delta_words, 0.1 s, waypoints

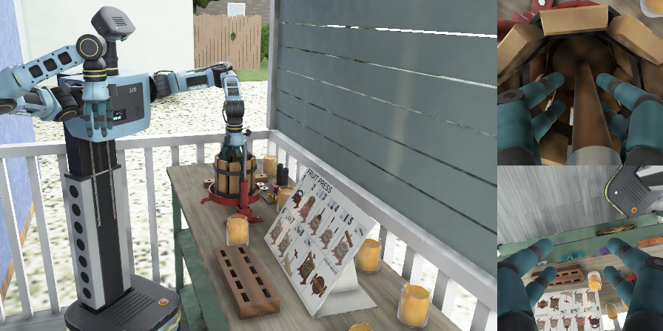R -407 308 1133, 0 100 0, -11 0 99, 57, tips 19 -37 131, 19 37 132, -19 36 131, -19 -36 131. L -43 551 1538, 1 100 -2, 75 -2 -66, 34, tips 18 25 131, 19 -25 131, -19 -25 131, -19 25 131. Base. Camera 742, 1 34 94, 100 -2 0

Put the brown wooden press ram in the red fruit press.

R right 0 cw 1 close 1t500500500i500500500m500500500r500500500 L right 1 up 5 away 1 open 10t500505500i500495500m500495500r500505500 B500500500
